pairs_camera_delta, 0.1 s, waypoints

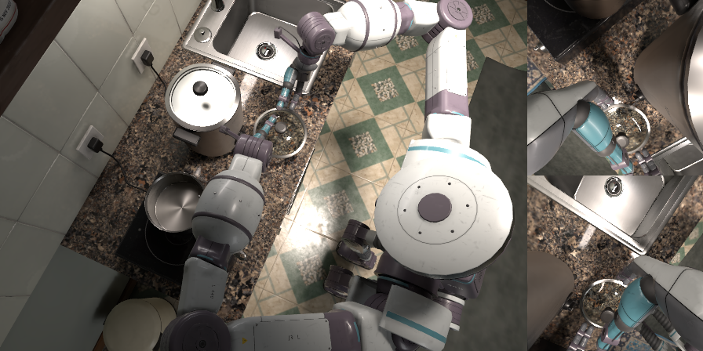R 66 -226 1208, -37 88 29, 23 -22 95, 119, tips 21 -14 152, 30 130 154, 5 131 154. L 8 -113 1176, 36 -59 72, 23 -69 -68, 119, tips 21 14 152, 30 -130 153, 6 -131 154. Camera 2133, 0 -28 -96

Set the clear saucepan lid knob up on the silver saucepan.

R: position x=-2 y=-4 z=-33 rotation rx=-1.5 ry=-0.5 rz=+0.8 grip=-10 thumb thumb_x=+0 thumb_y=+0 thumb_z=+0 index index_x=+0 index_y=+0 index_z=+0 middle middle_x=+0 middle_y=-18 middle_z=+2 | L: position x=+2 y=-13 z=-30 rotation rx=+1.5 ry=+0.8 rz=-0.3 grip=-10 thumb thumb_x=+0 thumb_y=+0 thumb_z=+0 index index_x=+0 index_y=-1 index_z=+0 middle middle_x=+0 middle_y=+17 middle_z=+2
